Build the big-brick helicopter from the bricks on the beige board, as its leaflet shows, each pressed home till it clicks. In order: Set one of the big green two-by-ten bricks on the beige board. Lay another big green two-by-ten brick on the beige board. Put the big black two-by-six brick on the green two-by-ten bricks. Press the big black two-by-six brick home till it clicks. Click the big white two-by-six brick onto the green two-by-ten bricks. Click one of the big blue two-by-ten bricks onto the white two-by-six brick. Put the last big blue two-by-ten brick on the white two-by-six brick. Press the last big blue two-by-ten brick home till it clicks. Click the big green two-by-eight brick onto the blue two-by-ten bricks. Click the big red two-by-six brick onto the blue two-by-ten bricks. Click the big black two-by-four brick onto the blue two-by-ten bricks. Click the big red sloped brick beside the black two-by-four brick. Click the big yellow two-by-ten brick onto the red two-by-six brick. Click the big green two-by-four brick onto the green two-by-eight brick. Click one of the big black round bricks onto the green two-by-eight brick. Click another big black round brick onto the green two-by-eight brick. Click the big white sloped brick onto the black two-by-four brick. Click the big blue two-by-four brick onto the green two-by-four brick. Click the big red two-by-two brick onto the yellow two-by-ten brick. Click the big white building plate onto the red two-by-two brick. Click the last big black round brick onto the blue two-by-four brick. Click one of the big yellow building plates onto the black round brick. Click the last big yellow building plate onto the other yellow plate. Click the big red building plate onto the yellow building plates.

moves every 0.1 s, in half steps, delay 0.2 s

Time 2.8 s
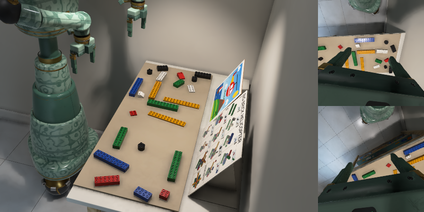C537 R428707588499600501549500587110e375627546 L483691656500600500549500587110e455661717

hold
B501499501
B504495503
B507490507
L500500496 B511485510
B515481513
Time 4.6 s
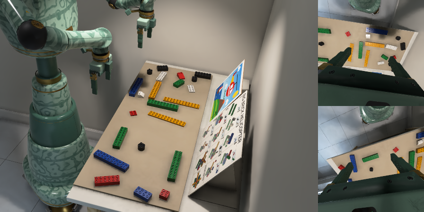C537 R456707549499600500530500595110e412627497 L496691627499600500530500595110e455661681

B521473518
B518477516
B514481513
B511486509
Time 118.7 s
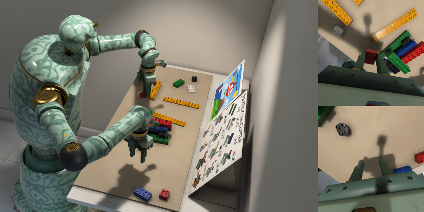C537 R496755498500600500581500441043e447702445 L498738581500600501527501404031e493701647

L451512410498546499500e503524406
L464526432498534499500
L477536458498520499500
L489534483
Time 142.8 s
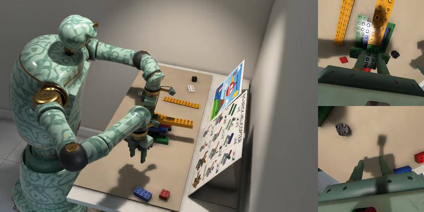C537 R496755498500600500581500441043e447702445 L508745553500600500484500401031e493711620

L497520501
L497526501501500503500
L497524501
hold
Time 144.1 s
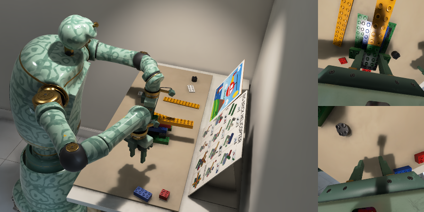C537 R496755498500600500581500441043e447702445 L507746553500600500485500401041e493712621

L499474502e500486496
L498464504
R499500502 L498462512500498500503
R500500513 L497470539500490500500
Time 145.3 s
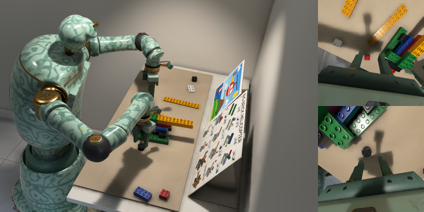C537 R498756523500600499581500441043e465703459 L506737595501600500520499402044e489703662

L495500625501470503500
L495498627502468501500
L495498627502468501500e425506587
L495500625500470500500
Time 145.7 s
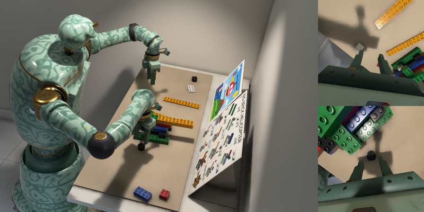C537 R498755525500600500581500441043e467703460 L505737622500600500542499409044e475702685

L495502625502470501500
L495508627502468501500
L495518627502468501500
L495534627502468501500
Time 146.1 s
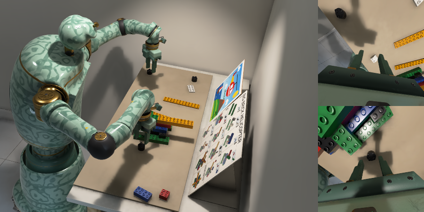C537 R498755525500600500581500441043e467703460 L504738650500600499562499422044e456704700

L497548622502470501500
L497558606500476500500
L496558582501480498500
L497546551503488499500
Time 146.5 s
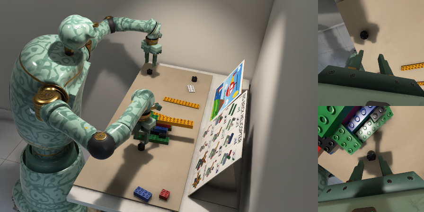C537 R498755525500600500581500441043e467703460 L503748675500600499578500437044e440707708

L499532522503494499500
L499516506
hold
hold
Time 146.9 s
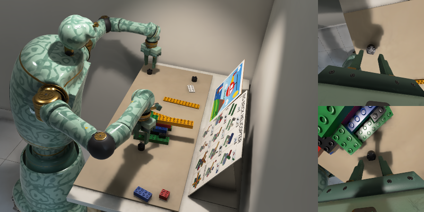C537 R498755525500600500581500441043e467703460 L503755682500600500582500442044e436707709

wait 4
L498500499
hold
L498498499
hold
hold
hold
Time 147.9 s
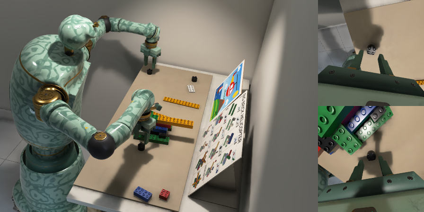C537 R498755525500600500581500441043e467703460 L502755682500600500582500442044e436707709

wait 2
R500510500
R500522500502500501500
R500534500
R501542498
R498534499
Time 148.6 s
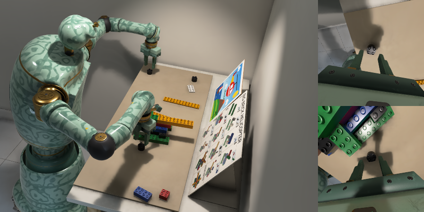C537 R499759525500600500581500441043e467706460 L502755682500600500582500442044e436707709

R498520499
R498510499
R500502500
hold
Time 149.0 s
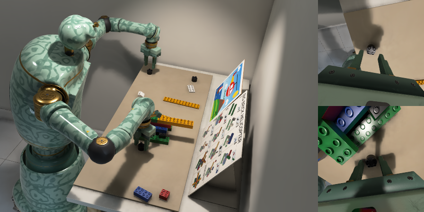C537 R498765525500600500581501441043e466709460 L502755682500600500582500442044e436707709

R499498502500500500460
R499498502500500500460
R498500499500500500460
R498500499500500500490
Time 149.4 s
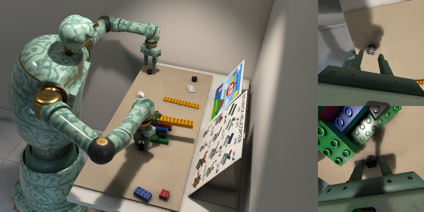C537 R499766525499600500581501441032e467709460 L502755682500600500582500442044e436707709

R498498499500500500490
R500498500500500500490
hold
hold
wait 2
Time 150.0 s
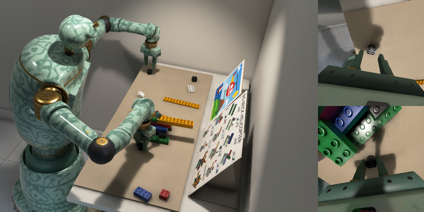C537 R499766525499600500581501441030e466709460 L502755682500600500582500442044e436707709

R498476499
R498450499
R497424501
R498410504500498500500
R501414514500488500500
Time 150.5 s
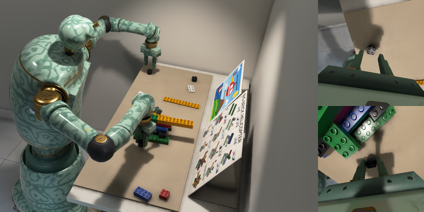C537 R499756525500600501581500441030e466703460 L502755682500600500582500442044e436707709

R504432530498474499500
R507462554498456499500
R510488569499442502500
R510506560500450500500
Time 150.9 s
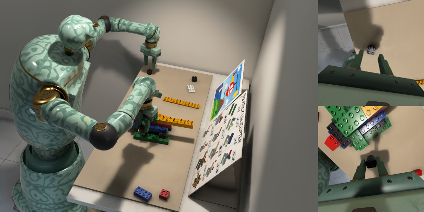C537 R500741532500600500591500458030e470694466 L502755682500600500582500442044e436707709

R506512540501468498500
R501510519501484498500
hold
hold
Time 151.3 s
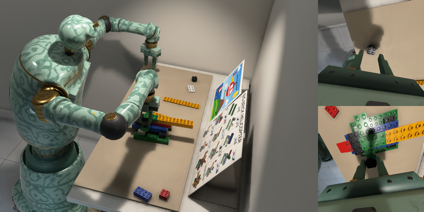C537 R501743541500600500599500484030e475693474 L502755682500600500582500442044e436707709

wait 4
R500502500
R502504501
R502504501501502503500
R501504498
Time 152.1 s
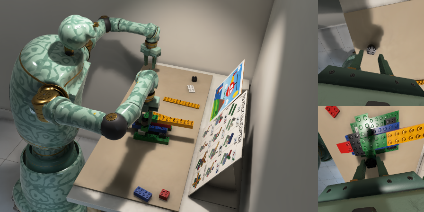C537 R501743541500600500599500484030e476693474 L502755682500600500582500442044e436707709

R500506500
R498506499
R498506499
R500504500
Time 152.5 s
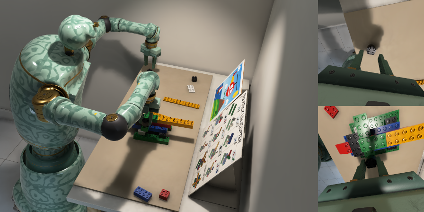C537 R502745541499600500599501484030e476694474 L502755682500600500582500442044e436707709

R500506500
R498510499
R498516499
R498520499499500502500
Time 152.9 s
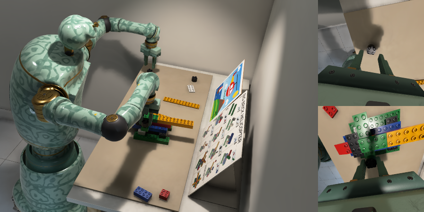C537 R502746541499600500599501484030e476695474 L502755682500600500582500442044e436707709

hold
hold
hold
R498508499 L500510500
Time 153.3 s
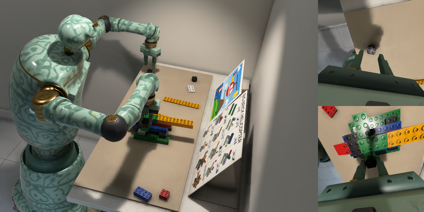C537 R502746541500600500599501484030e476695474 L502755682500600500582500442044e436707709

R498502499500500500500 L502522501
R498500499 L502534501
L500540500498498499500
L498532499
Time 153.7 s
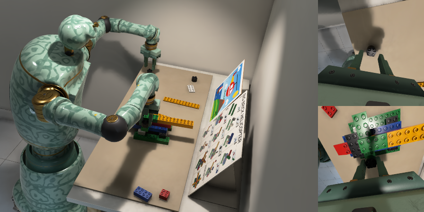C537 R502746541500600500599501484030e476695474 L503760682500600500582500442044e436708709

L498520499500500500500
hold
L498502499
hold
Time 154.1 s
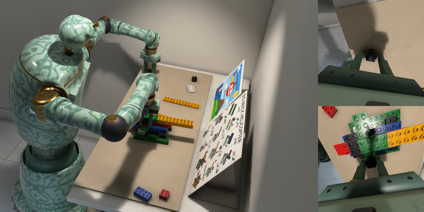C537 R502746541500600500599501484030e476695474 L503765682500600500582500443044e435709709

R500500500500500500510 L500498500500500500460
L500498500500500500460
L500500500500500500468
hold
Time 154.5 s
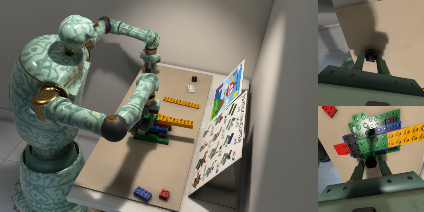C537 R502747541499600500599501484040e476695474 L503765682500600500582500443030e435709709

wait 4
R497492501 L498492499
R497486501 L498484499
R498478499 L499474497
R499470497500502500500 L500464488500498500500
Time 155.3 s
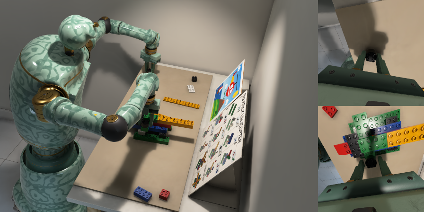C537 R502745541499600500599501484040e476694474 L503764682500600500582500443031e435708709

R500466487500510500500 L500456463500496500500
R499466468500522500503 L500450438500494500500
R500470438500542500500 L500448409500490500500
R501478411500560500500 L501448389499488502500
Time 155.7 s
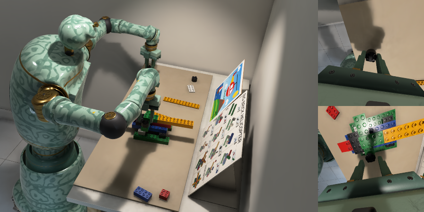C537 R502738538500600500597501475043e473690472 L503755675500600500584499445031e439708708

R502490396500572500500 L502450380499488502500e582486463
R501504386500578500500 L500456379500488500500
R500518384500580500500 L499464381500486500500
R501528385500580500500 L502474380499486502500
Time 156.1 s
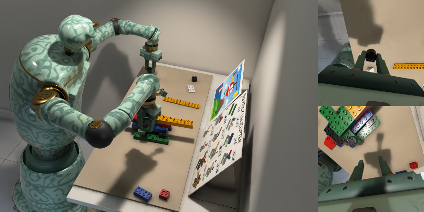C537 R502736516500600501571501430043e462692457 L503744649500600500588500453031e456706701

R502536383497580501500 L502486380499488502500
R502542383497580501500 L502494380498488499500
R501546385500580500500 L502498380498486499500
R501546385500580500500 L500500379498486499500
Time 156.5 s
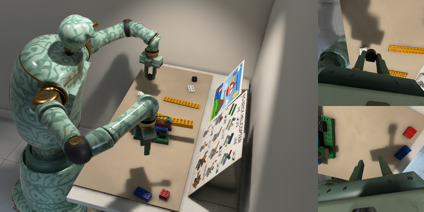C537 R503744490499600501517501402043e447699445 L504740623500600501593500462031e474701686

R502542392498574499500 L502500380498488499500
R502536405498566499500 L502500380498488499500
R502526430498548499500 L502498380496486498500e543492396
R501516457498530499500 L502500380496486498500e534496396
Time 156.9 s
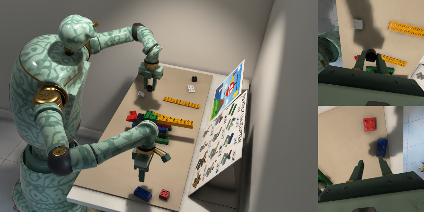C537 R503753467500600501461501408043e437704440 L505740596500600501596501472031e487696664

R499508481498514499500 L502504387497488501500e525498395
L503506399498490499500
L502508426496492498500
R499498502 L500510454496494498500
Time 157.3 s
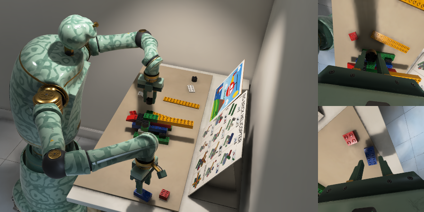C537 R503756461500600500449500414043e435705439 L505741571499600501598501481031e493694641

L500506479
L500502496
hold
hold
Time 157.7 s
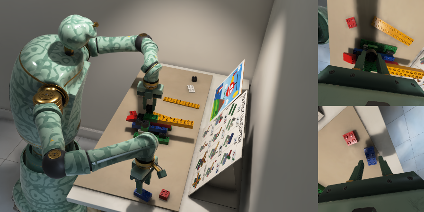C537 R503756461500600500449500414043e435705439 L505742565500600500599500483031e493695636

hold
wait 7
L500502500
L502504501502498501500
L502504501
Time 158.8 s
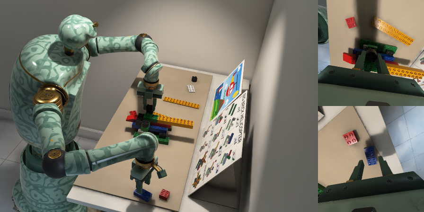C537 R503756461500600500449500414043e435705439 L506743565500600500599500483031e493696636

L500504500
L498508499
L498508499
L500504500
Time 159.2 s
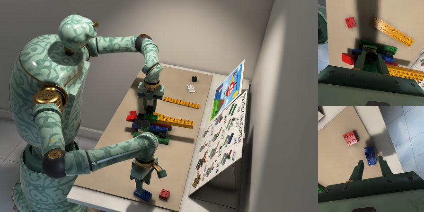C537 R503756461500600500449500414043e435705439 L506744565500600501599500484031e494696636

L500502500
L497506501
L497510501
L497514501
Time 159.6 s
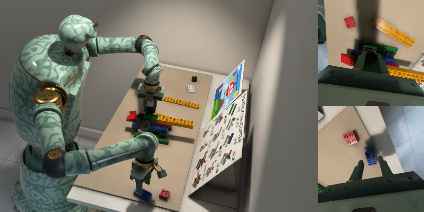C537 R503756461500600500449500414043e435705439 L506745565500600501599500484031e494697636

L497518501501500503500
L497516501
hold
hold
